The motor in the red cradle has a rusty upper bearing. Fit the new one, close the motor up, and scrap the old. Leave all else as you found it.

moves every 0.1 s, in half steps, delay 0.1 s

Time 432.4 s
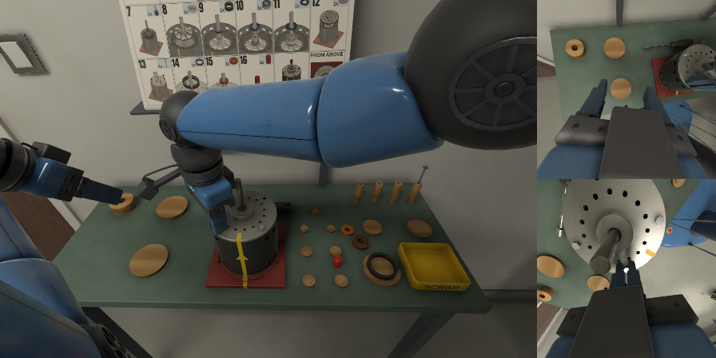C539 R464596331500600500552500415009e526511287 L414574335520582554594500466066e463541253

R502498498500614500500
R502498500500604500514
R502498500500564500509
R502498500500522500500
hold
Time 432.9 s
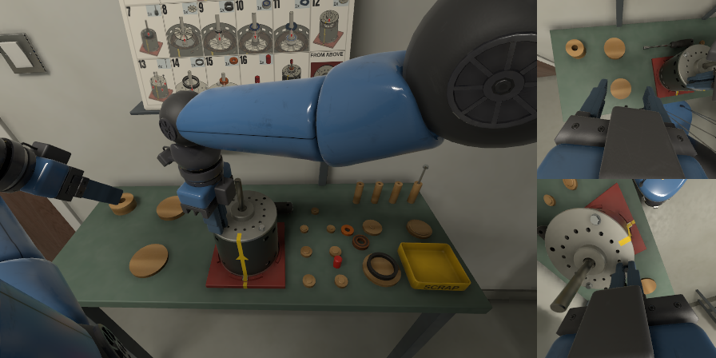C539 R464596331500600500463500407009e526510288 L414574335520582554594500466066e463541253

hold
hold
R500500498500492500500
R500500498500452500500
R500500500500408500500
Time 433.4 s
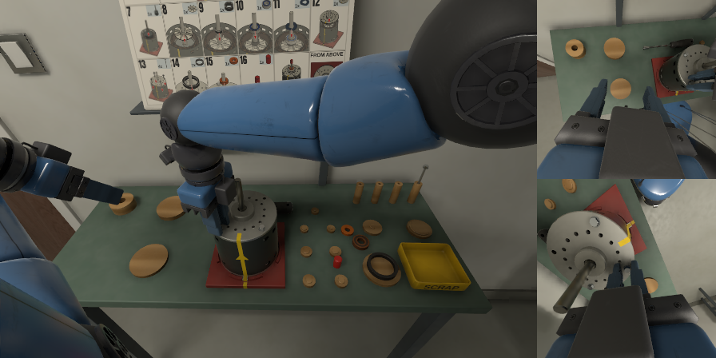C539 R464596331500600500464500407018e526511288 L414574335520582554594500466066e463541253

R500500500500390500500
R500498500500388500500
R500498500500386500500
R500500500500386500500
R500500500500388500500
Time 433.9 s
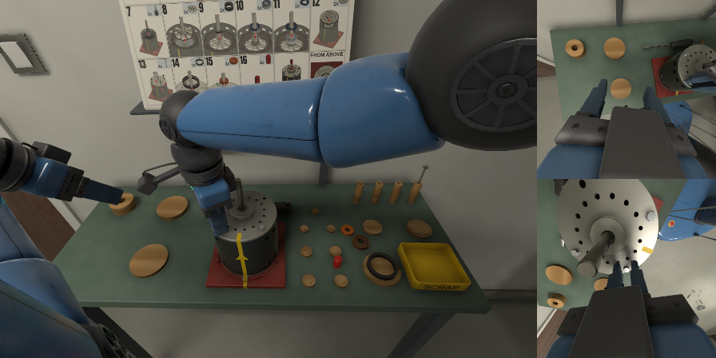C539 R464596331500600500558500419018e526511287 L414574335520582554594500466066e463541253

R500500500500388500500
R500500500500386500500
R500498500500386500500
R502498498500388500500
R502500498500386498500
